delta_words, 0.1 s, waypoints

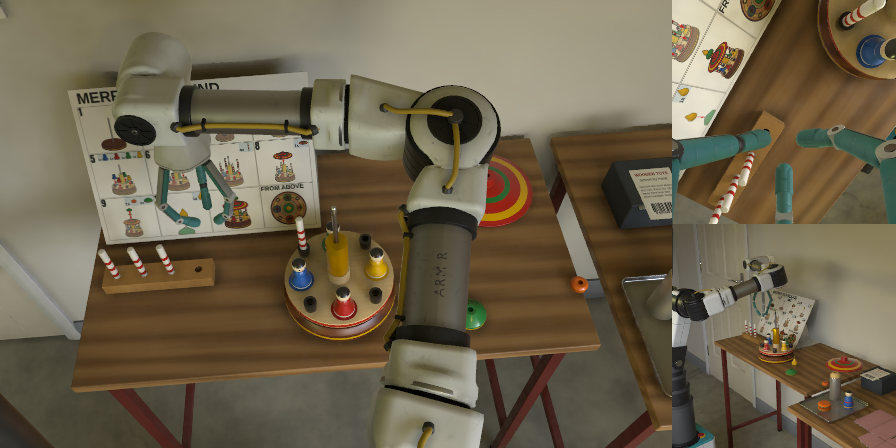R -243 787 588, 0 100 -1, 11 -1 -99, 26, tips 0 -19 199, 16 10 200, -17 10 200. Base. Camera 979, -4 81 58, 100 4 0

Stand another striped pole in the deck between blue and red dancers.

R left 68 down 21 near 4 tipleft 1 close 1t500500500i500500500m500500500 B500500500
